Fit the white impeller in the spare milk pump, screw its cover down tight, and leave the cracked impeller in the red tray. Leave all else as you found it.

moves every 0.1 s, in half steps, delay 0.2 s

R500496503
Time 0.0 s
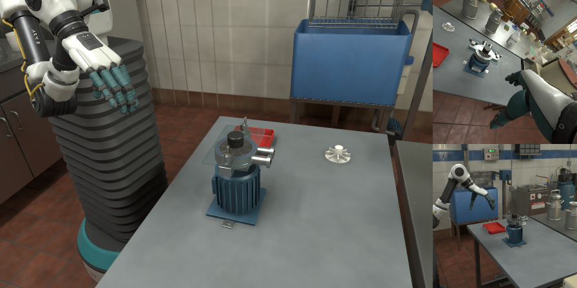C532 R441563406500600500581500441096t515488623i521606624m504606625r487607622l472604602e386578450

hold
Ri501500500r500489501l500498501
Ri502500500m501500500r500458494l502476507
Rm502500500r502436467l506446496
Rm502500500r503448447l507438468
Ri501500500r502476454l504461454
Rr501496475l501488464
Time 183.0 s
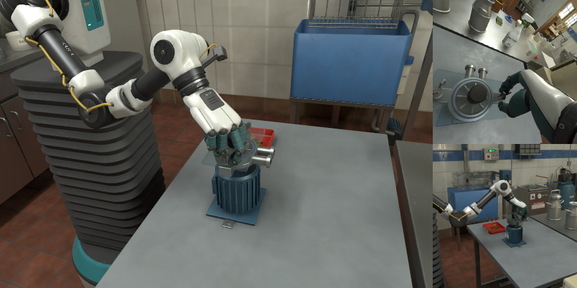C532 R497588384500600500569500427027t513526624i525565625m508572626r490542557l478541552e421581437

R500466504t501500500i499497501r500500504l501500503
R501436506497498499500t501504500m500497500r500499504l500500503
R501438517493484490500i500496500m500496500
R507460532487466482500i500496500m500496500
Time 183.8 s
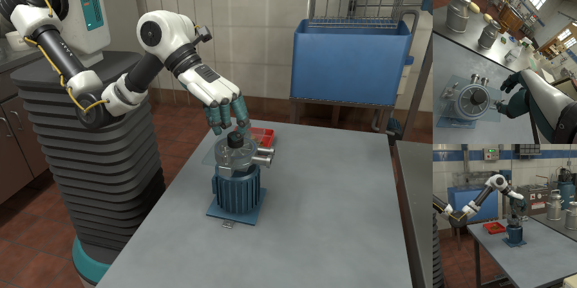C532 R498576389512599493582486444030t515525624i524569625m506571625r490540566l478539559e419582435

R510494535480448490500t500507498i500495499m500496499r500500498l501500499
R509496533480448496500t499496501i501502500m500499501r500500501l500500501
R509496533481446502500i500502500
R509496533484446508500
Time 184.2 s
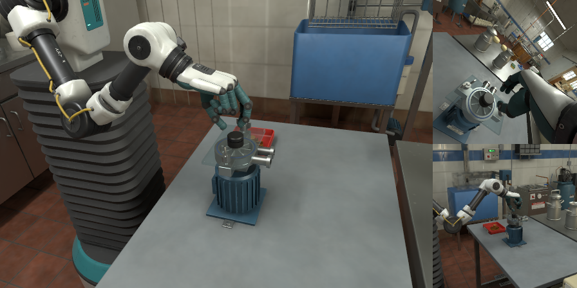C532 R501575395527595484594471482023t515529623i524566625m506569625r490540565l479539559e410586433

R511496532489448514500
R513498532493448519500
R513498532498448523500
R514498533500450527500
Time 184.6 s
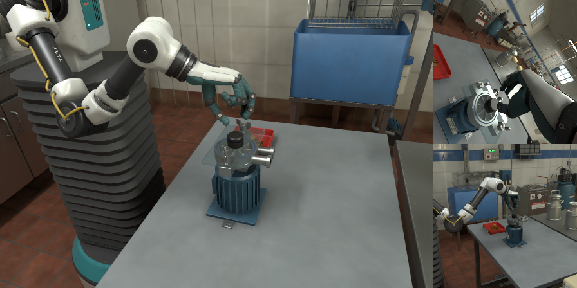C532 R503575402528595484594476524027t515526624i524568625m506568625r490540566l479539560e411583430

R516500532504452527500
R516502532508452530500
R514506529508460525500
R510510526509468518500
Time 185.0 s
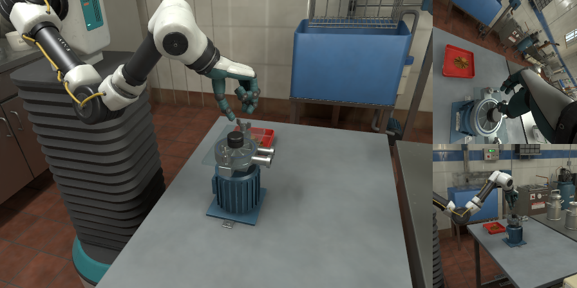C532 R506576409514599492581493558027t515526624i524568625m506568625r490540566l479539560e425573430

R504508518505480511500
R501502511503490505500
hold
hold
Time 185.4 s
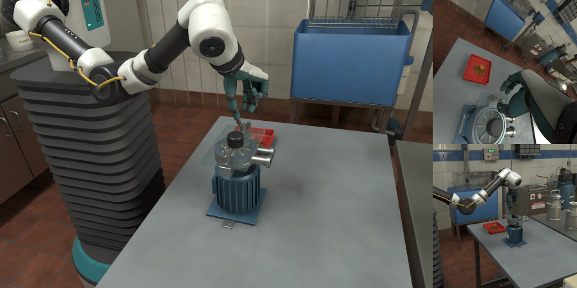C532 R508579414501600499565500576027t515526624i524568625m506568625r490540566l479539560e435564433

hold
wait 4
R498496501
hold
hold
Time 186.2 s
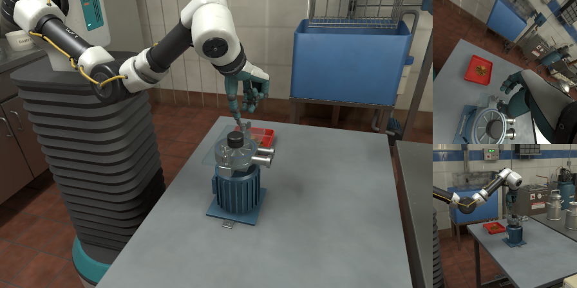C532 R509579415500600500564500577027t515526624i524568625m506568625r490540566l479539560e435563433

R499496503
hold
R499498503
R499514503
R499530503
R499534503
R499530503t500505500i500496500m500495500
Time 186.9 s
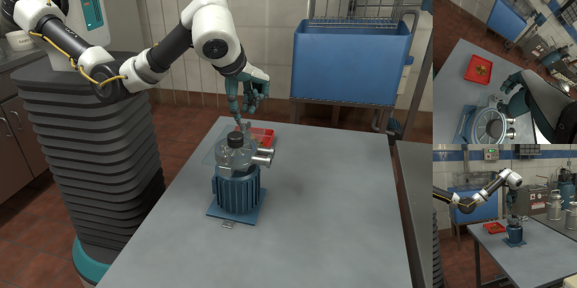C532 R509580414500600500564500577027t515526624i524568625m506568625r490540566l479539560e435563433

R499518503
R499506503i500496500m500495500
Rt500504500i500496500m500495500
Rt500504500i500496500m500495500
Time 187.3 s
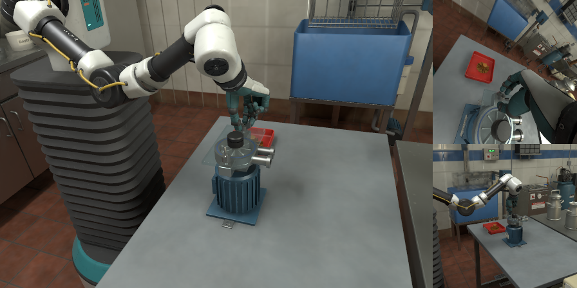C532 R509587414500600500564500577021t515529624i524565625m506565625r490540566l479539560e434566434

Rt500504500i500496500m500495500
Rt500499500i500496500m500494500
Ri500496500m500500499
Rt501505498i500499499m500497498
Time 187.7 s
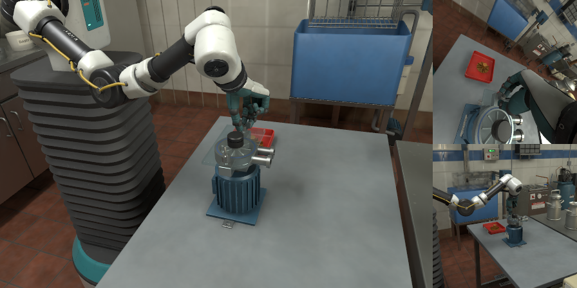C532 R509588414500600500564500577013t515532625i524560625m506560626r490540566l479539560e434566434

Rt502517495i499495498m499493496r500500498l500500498
Rt503526491i498490496m499487495r500500497
Rt502520494i498491497m499489496l501500497
R500500504500514500500t502518494m500489495r500500497
R500504504500530500500r500500497l501501497
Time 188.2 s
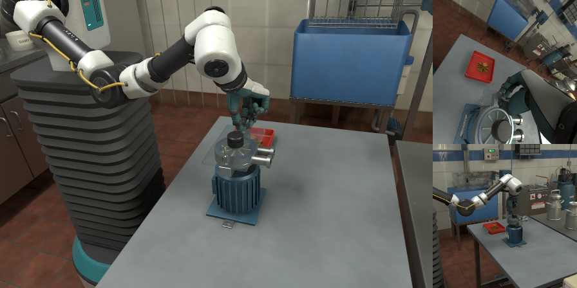C532 R509588414500600500564500577010t515534624i524559625m506559625r490540565l478539558e434566434

R497504504500548500500t502520493i498490497
R497504504500562500500t502523491i498490496m499488494r500500497l500500498
R499504503500572500500t504525490i498489496m499486493r500500497l500500498
R499502503500576500500t505526489m498485493l500500498
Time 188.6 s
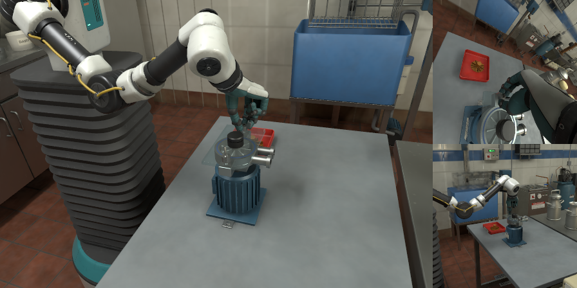C532 R509588414500600500578500562009t514534624i523558625m507559625r490540561l479540555e431571435

R500502500498578501500t507526489r500501497l500501498
R500502500498576501500t508526489m498484492l500501498
R500502500500578500500
R499502498500578500500
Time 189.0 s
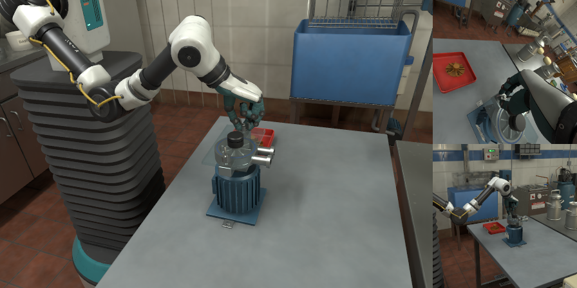C532 R509588415500600500599500513007t511535624i523556624m505558625r490540558l479540553e427580443

R499502498498578501500t509526489r499501499l500501499
R497502499498578501500
R496502497499578503500
R496502497499576503500t512527489i499494497m500485493r500502499
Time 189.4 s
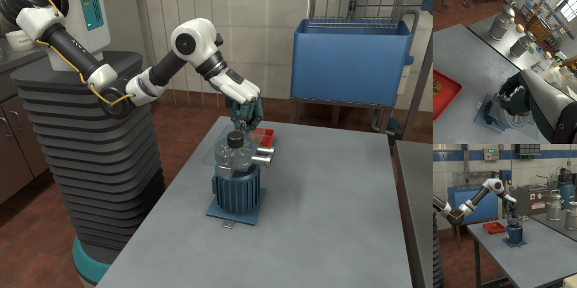C532 R509588415501600500590499457007t510535624i523555624m505559625r490541557l478541551e429583457

R495502498498556501500
R492502497498532501500
Rt516527489i499496499
hold
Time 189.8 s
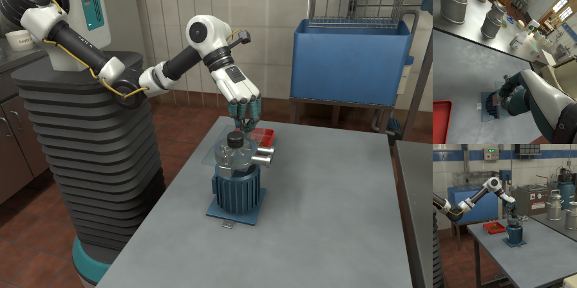C532 R510588415501600500559499420007t507535623i523553623m506561626r490543556l478542551e434581466

Rt517527488i499496498m499483492
R492502497
Rt515522492i499497498m499486494
R492498497501506502500t506509498i500499500m500494498
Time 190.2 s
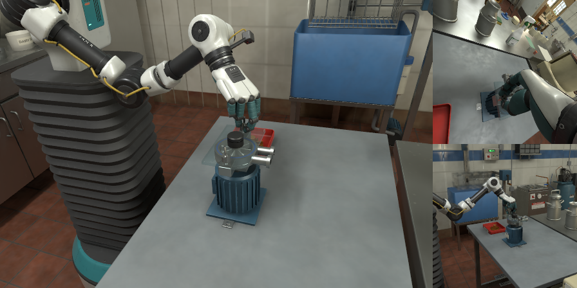C532 R510588415501600499556499417007t508535623i523553624m506561626r490543556l478542551e434581467

R492494497t499499500i500501500m500501500
Rt499497500i500502500m500502500
Rt500495500i500504500m499504500
Rt504486500i501516501m499512499r500499502l500499501
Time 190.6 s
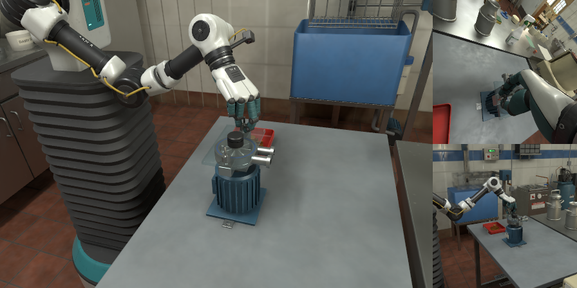C532 R510588415501600500555500416009t508534623i523554624m507562626r490543556l478542551e435580467

Rt506488501i501519501m499513499r500498506l501498505
Rt506492501i500516501m499511499r500498504l500498504
Ri499505501m500501500r500498507l501498506
R502478504t502500500m501496500
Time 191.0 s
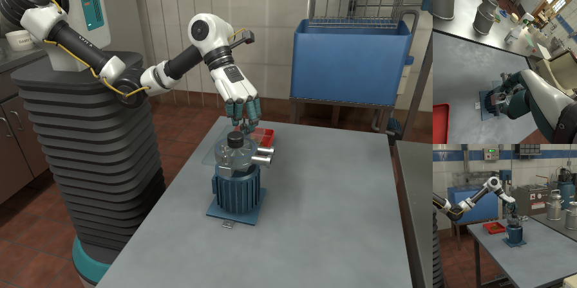C532 R509588414500600500554500416032t510523624i524568625m506573625r490542558l478541552e434581466

R502444504i500497500m501495500r500499505l501499504
R488426497494500496500t501487500i500511500m500510500r500500502
R467432487487500491500t501475500i500524500m500524500
R444442476475500485500t501469499i500531499m500532500r500500501
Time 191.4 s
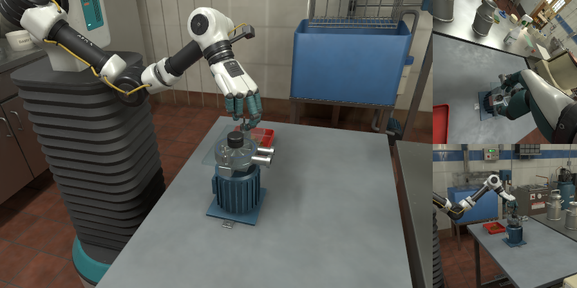C532 R509583414500600500553500415037t514521624i523573625m506573625r490540565l479539558e437578466

R428446466465500479500t500477498
R422448462459500475500t500488498
R418452459456500472500
R418456459457502474500
